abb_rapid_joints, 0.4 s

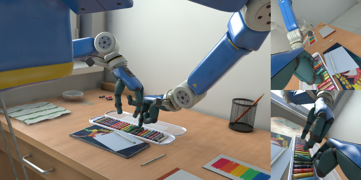R joints 68 55 -113 98 -130 -15 -144, 477 -78 770, -7 39 -92, 51 80 31, 0, tips 21 44 80, 17 48 124, 6 44 74. L joints 32 24 -47 104 59 -71 -24, 425 -58 818, -7 -1 -100, -9 100 -1, 24, tips 15 -20 124, 16 -74 125, 6 -44 74. Torso joints 619. Camera -283 -564 1110, 80 55 -25, 57 -82 6
T_ROB_R: MoveAbsJ [68.0,55.5,-112.5,97.9,-129.8,-15.2,-144.3], vmax, fine, tool0;
T_ROB_R: g_MoveTo 0.0;
T_ROB_R: Set_thumb [20.8,44.0,80.2];
T_ROB_R: Set_index [17.2,47.6,124.5];
T_ROB_R: Set_middle [6.3,43.6,74.2];
T_ROB_L: MoveAbsJ [32.1,23.8,-47.1,103.6,59.5,-71.2,-23.8], vmax, fine, tool0;
T_ROB_L: g_MoveTo 23.9;
T_ROB_L: Set_thumb [15.3,-19.7,124.4];
T_ROB_L: Set_index [15.6,-73.7,125.1];
T_ROB_L: Set_middle [6.1,-43.5,74.4];
Set_torso [618.7];

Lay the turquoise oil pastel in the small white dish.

T_ROB_R: MoveAbsJ [72.9,51.6,-120.6,92.9,-130.9,-23.9,-133.6], vmax, fine, tool0;
T_ROB_R: Set_thumb [20.7,44.7,80.2];
T_ROB_R: Set_index [17.3,48.4,124.4];
T_ROB_R: Set_middle [6.3,43.4,74.8];
T_ROB_L: MoveAbsJ [33.5,22.6,-47.9,101.6,61.1,-71.5,-26.4], vmax, fine, tool0;
T_ROB_L: g_MoveTo 24.5;
T_ROB_L: Set_thumb [15.4,-19.4,124.4];
T_ROB_L: Set_index [15.6,-73.9,125.1];
T_ROB_L: Set_middle [6.1,-43.9,73.5];
